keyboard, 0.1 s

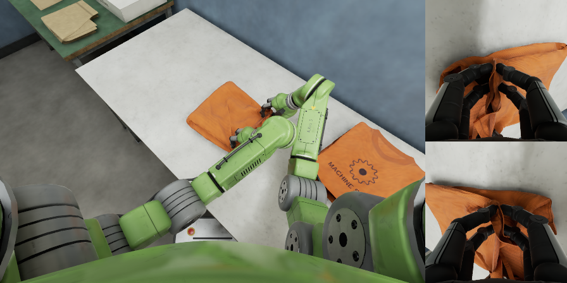R 225 672 469, -31 90 31, 69 44 -58, 0, tips 18 -4 145, 18 12 145, -18 12 145, -18 -5 146. L 94 671 328, -31 90 31, -69 -44 58, 1, tips 18 5 146, 18 -12 145, -18 -11 145, -18 9 146. Base. Head 0 63. Camera 724, 0 89 45, 100 0 0

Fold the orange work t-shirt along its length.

R> d1 s1 z40 thumb 0 -3 0 index 0 3 0 middle 0 3 0 ring 0 -4 0 L> d1 r1 s1 z39 thumb 0 4 0 index 0 -3 0 middle 0 -4 0 ring 0 3 0
